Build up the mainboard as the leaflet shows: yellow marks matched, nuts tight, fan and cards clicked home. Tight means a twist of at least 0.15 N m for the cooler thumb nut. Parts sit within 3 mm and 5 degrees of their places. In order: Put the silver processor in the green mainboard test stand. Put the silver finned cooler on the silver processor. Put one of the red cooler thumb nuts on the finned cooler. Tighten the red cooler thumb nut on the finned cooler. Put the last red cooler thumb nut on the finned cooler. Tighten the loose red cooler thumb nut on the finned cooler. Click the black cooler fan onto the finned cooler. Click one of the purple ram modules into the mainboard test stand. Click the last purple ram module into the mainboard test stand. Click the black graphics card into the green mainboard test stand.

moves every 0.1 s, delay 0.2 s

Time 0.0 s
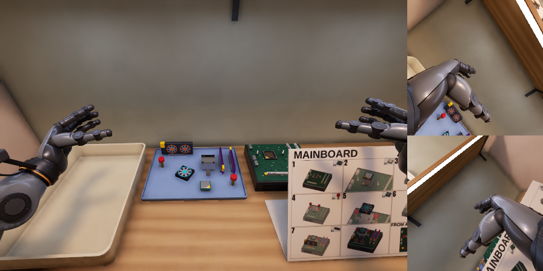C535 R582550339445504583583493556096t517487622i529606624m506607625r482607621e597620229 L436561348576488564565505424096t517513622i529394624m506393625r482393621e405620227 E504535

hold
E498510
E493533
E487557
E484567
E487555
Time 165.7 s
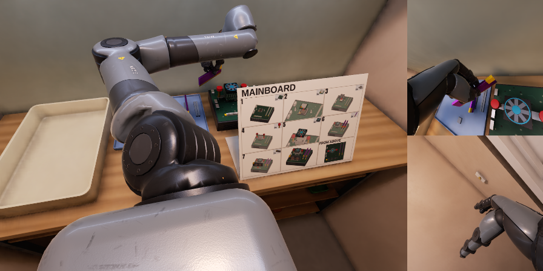C549 R629545180566504575575493435096t517487622i529606623m506607625r482607621e527614137 L510599419499600499571500430000t516461623i524444625m506444624r487458557e454554347 E579549

L520494501500531499500e494517494
L520495501500531499500e495513495
L521496500500531500500e497516495
L521497500501532500500e500515497
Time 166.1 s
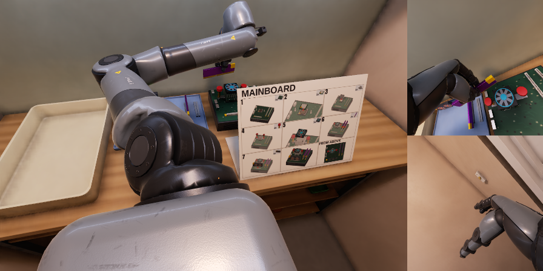C549 R629546180566504575575493435096t517487622i529606623m506607625r482607621e526615137 L519596419500600499531499405000t516461623i524444625m506444624r487458557e452562345 E579549

L521499500500532500500e498507497
L521501500500531500500
L521502500500531499500
L521504499500531499500
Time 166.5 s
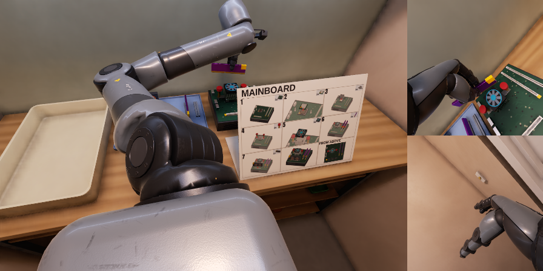C549 R629546180566504575575493435096t517487622i529606623m506607625r482607621e526615137 L528595419499600500483500401000t516461623i524444625m506444624r487458557e451567343 E579549

L520506499500531500500
L521508499500531500500
L521510499499531499500
L521513499499531500500e514496509
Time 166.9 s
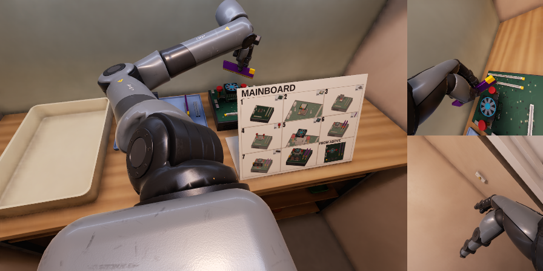C549 R629546180566504575575493435096t517487622i529606623m506607625r482607621e526615137 L538597419499600501440500420000t516461623i524444625m506444624r487458557e453568344 E579549

L521517499500531500500e517496510
L520522498500529499500
L518526498500527499500
L514530499500521500500
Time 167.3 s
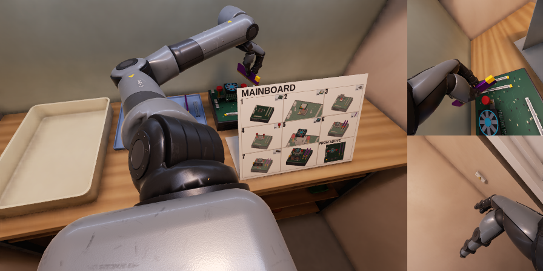C549 R629546179566504575575493435096t517487622i529606623m506607625r482607621e526615137 L547603419499600500410500456000t516461623i524444625m506444624r487458557e459567348 E579549

L510530499500514500500
L505525499500507500500
L501517500500503500500
L500509500
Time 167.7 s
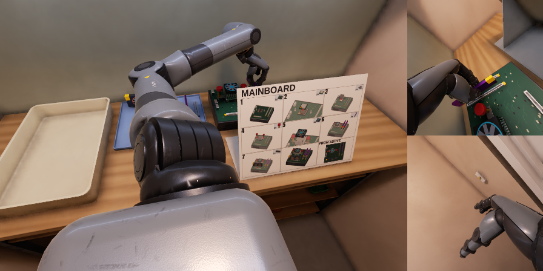C549 R629546179566504575575493435096t517487622i529606623m506607625r482607621e526615137 L552617418499600500401499483000t516461623i524444625m506444624r487458557e468571351 E579549

hold
hold
hold
L500501498501500498500
L501503496502500496500
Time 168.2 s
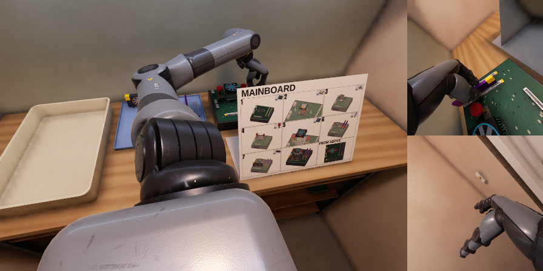C549 R629546180566504575575493435096t517487622i529606624m506607625r482607621e526615137 L553620418499600500401500484000t516461623i524444625m506444624r487458557e469572351 E579549

L501504497
L500504499500500499500
L500504500
L500504500
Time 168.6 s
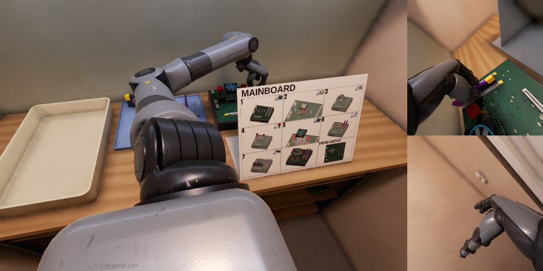C549 R629546180566504575575493435096t517487622i529606623m506607625r482607621e526615137 L553621417503600502401503484000t516461623i524444625m506444624r487458557e467574350 E579549

L501502500
L501501500
hold
L499500501
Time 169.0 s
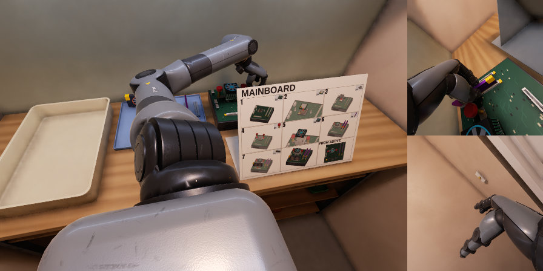C549 R629546180566504575575493435096t517487622i529606623m506607625r482607621e526615137 L553622417503600502401503484000t516461623i524444625m506444624r487458557e467574350 E579549

L498501500
hold
L500500499t507468483i498520490r500499499
L501500499
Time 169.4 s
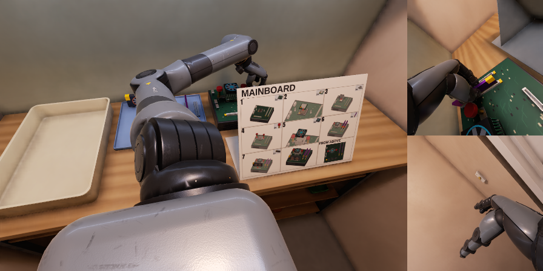C549 R629546180566504575575493435096t517487622i529606623m506607625r482607621e526615137 L553623418503600502401503484000t516461623i524444625m506444624r487458557e467575350 E579549

L502500500
L502500501
L501500500
L499500500
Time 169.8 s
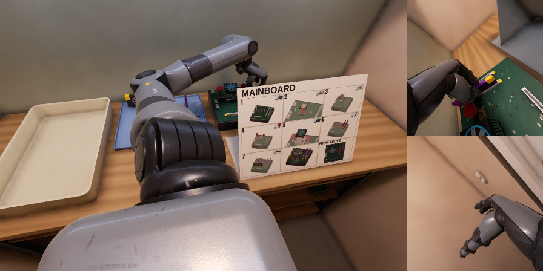C549 R629546180566504575575493435096t517487622i529606623m506607625r482607621e526615137 L553623417503600502401503484000t517461623i524444625m506444624r486457556e467575350 E579549

L499501500
hold
hold
hold
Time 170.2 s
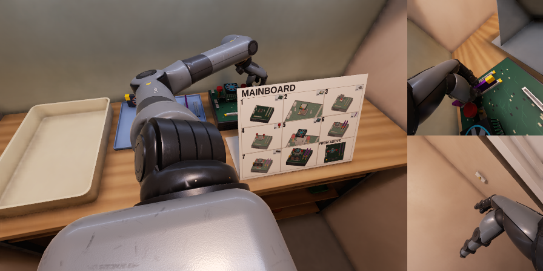C549 R629546180566504575575493435096t517487622i529606623m506607625r482607621e526615137 L553623418503600502401503484000t517461623i524444625m506444624r486457556e467575350 E579549

L500502500
L500504500
L500506500e499498500
L500508500
L499510500
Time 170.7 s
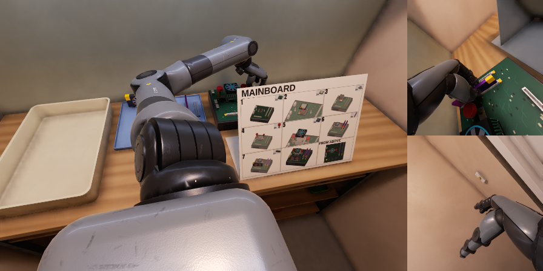C549 R629546180566504575575493435096t517487622i529606623m506607625r482607621e526615137 L553623418504600502401504484000t517461623i524444624m506444624r486457556e468574350 E579549

L499512500
L499514500
L499516500
L499518500t505467483i498519492
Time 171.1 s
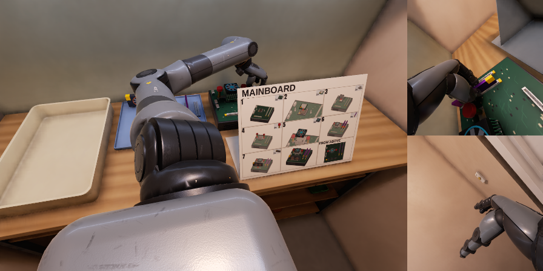C549 R629546180566504575575493435096t517487622i529606623m506607625r482607621e527615138 L554624418504600503401504484000t517461623i524444624m506444624r486457556e468574351 E579549

L499520500
R502500503 L500522500
R503500505 L502503503499500500500
hold
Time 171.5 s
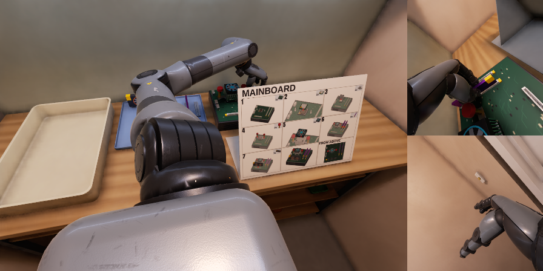C549 R629546180566504575575493435096t517487622i529606623m506607625r482607621e527615138 L554624419505600503401505484000t516461622i524444625m506444624r486457556e469575351 E579549

hold
hold
hold
hold
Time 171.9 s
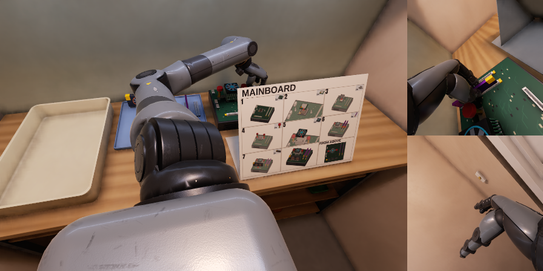C549 R629546180566504575575493435096t517487622i529606623m506607625r482607621e527615137 L554623418505600503401505484000t517462623i524445625m506445624r486457556e468575350 E579549

L501502502
hold
R501501501
hold
Lt504474488i499514494m500513493
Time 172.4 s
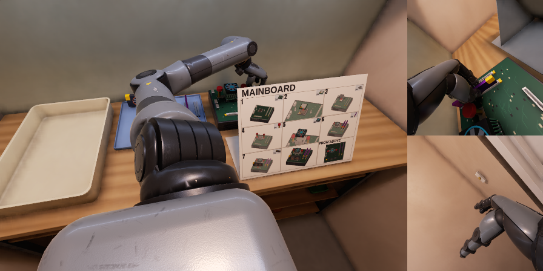C549 R629546180566504575575493435096t517487622i529606623m506607625r482607621e527615137 L554623418504600502401505484000t517462623i524445625m506445624r486457556e468575350 E579549

L502503502500499500500t501491497i500505498m500505498
L502504502500498500500t500501500i500499500m500499500
L502504502500499501500t500501500i500498500
L501504502500501502500t500501500i500497500m500498500
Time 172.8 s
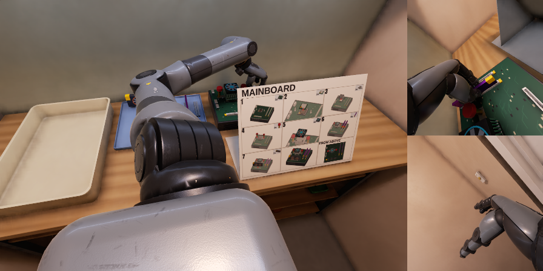C549 R629546180566504575575493435096t517487622i529606623m506607625r482607621e527615137 L554623418505600502402505483002t517463623i524445625m506445624r486457556e468575350 E579549

Li500497500m500497500
Lt500504499i501494500m500494500r500501502
L500493500499500500500t500504500r500501505
L500484500t500503500i500497500m500497500r500501505
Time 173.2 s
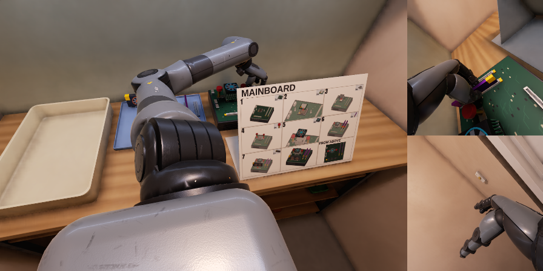C549 R629546179566504575575493435096t517487622i529606623m506607625r482607621e526615137 L554625418503600502401503484007t517466624i524442625m506443624r486457556e468574350 E579549

L498474500500500501500t500505500i500495500m500495500r500501505
L493467500t500503500r500501505
L481462501r500501504
L468464502i500499500r500501503
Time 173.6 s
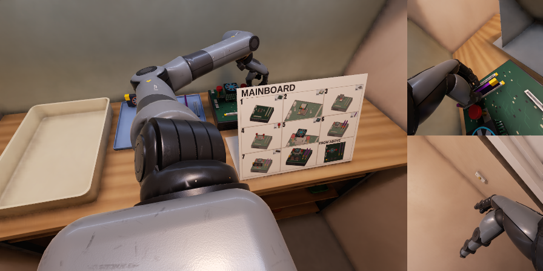C549 R629546179566504575575493435096t517487622i529606623m506607625r482607621e526615137 L553618418502600502401503484017t517470623i525437625m506437624r487458561e468572351 E579549

L455472501
L445482501499499501500r500500501e473500487
L440493499r500500501e471503483
L438501498499500502500e473507481
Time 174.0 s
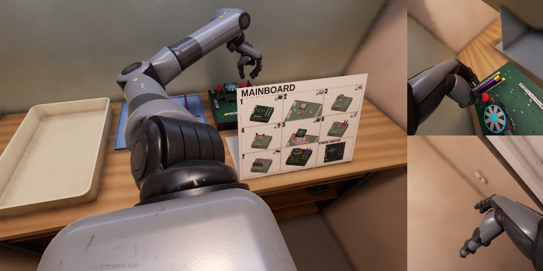C549 R629546179566504575575493435096t517487622i529606623m506607625r482607621e526615137 L541603419502600502401503484022t516472623i525434625m506434624r487460566e460569348 E579549

L438509496e474509479
L440515494499500501500e475510477
L442521492499499501500e476509476
L445526491499499502500
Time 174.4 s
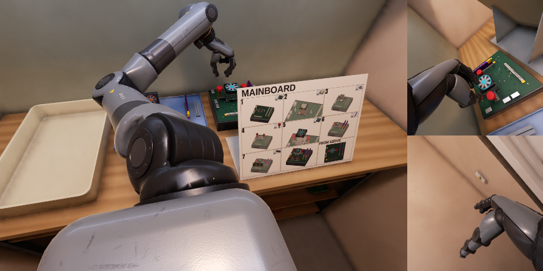C549 R629546179566504575575493435096t517487622i529606623m506607625r482607621e526615137 L514602418501600502401501483022t516473623i525434625m506434624r487460567e448572340 E579549

L452531491
L461534491
L472533493499500501500
L482530496
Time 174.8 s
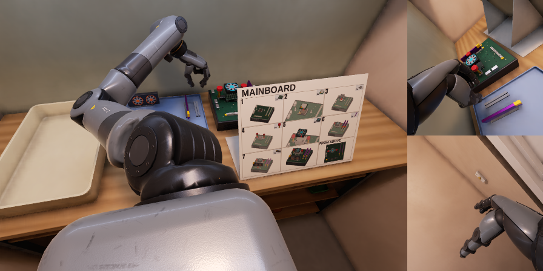C549 R629546179566504575575493435096t517487622i529606623m506607625r482607621e527615137 L491613414499600501402500482022t516473623i525434625m506434624r487460567e439577329 E579549

L490524498
L496517499
L499509499
hold
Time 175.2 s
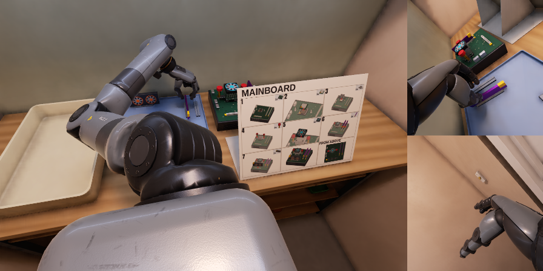C549 R629546179566504575575493435096t517487622i529606623m506607625r482607621e526615137 L482626412499600500402499482022t516473623i525434625m506434624r487460567e438581325 E579549

hold
hold
hold
L500503500500501500500
L499506500500502499500
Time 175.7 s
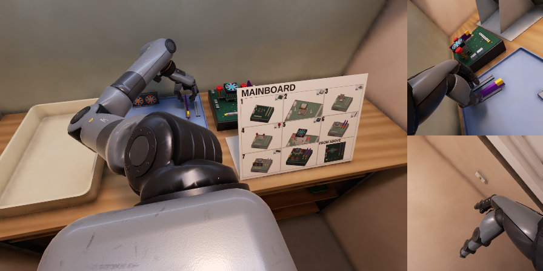C549 R629546179566504575575493435096t517487622i529606623m506607625r482607621e526615137 L481628411499600500402499482022t516473623i525434625m506434624r487460567e438582324 E579549

L499510500
L499513500t500498500i500502500m500502500
L500512500t501496500
L500510500t502486497i499507499m500506498r500500498
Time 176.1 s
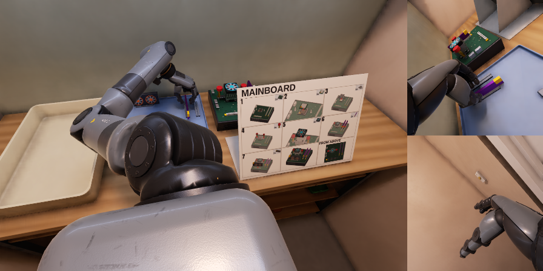C549 R629546179566504575575493435096t517487622i529606623m506607625r482607621e526615137 L481632411499600500401499484022t516472623i525434625m506434624r487460567e438583324 E579549

L500508500t500499500i500501500m500501500r500500499
L500505499t500492498i500505499m500505499r500500498
L500502499t501485494i499509497m500509497r500500497
Lt504472487i499516494m500515493
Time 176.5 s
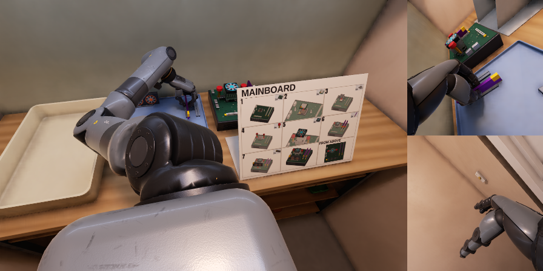C549 R629546179566504575575493435096t517487622i529606623m506607625r482607621e526615137 L481636412500600500401500484011t517465622i525438624m506438624r487460566e439585324 E579549

L500500500500501500500t504473487i499514495m500513494r500500497
L500498500i499514494m500513494r500500497
L500492500t504474487i499515494m500513494
L501484500t504473486i499516494m500515493r500500497
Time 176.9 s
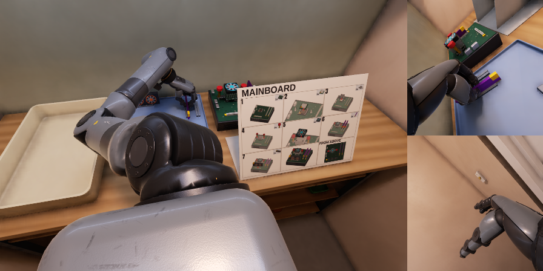C549 R629546179566504575575493435096t517487622i529606623m506607625r482607621e526615137 L481636411499600500401499485001t517460621i524442623m506442623r487460561e440585324 E579549

L502475500e495488502
L503467501
L509461503t504472486r500499498
L516457505
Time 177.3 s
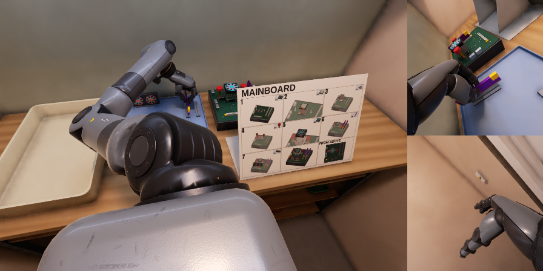C549 R629546179566504575575493435096t517487622i529606623m506607625r482607621e526615137 L482628412499600500401499485001t517460621i524442624m506443623r487460559e438583325 E579549

L525456507
L533457509r500498499
L540462511
L546469511500499500500e518483524
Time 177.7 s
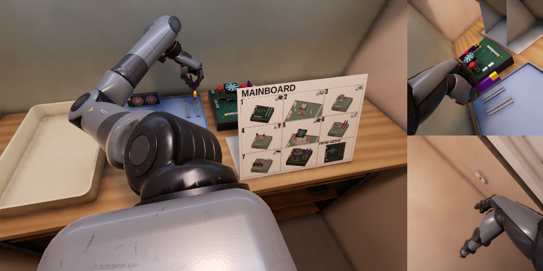C549 R629546179566504575575493435096t517487622i529606623m506607625r482607621e526615137 L490610414499600500401499485001t517460621i524442624m506443623r487459557e439576329 E579549

L550476510e520484523
L553482509e524486523
L555488509e527487522
L556494507e528489520
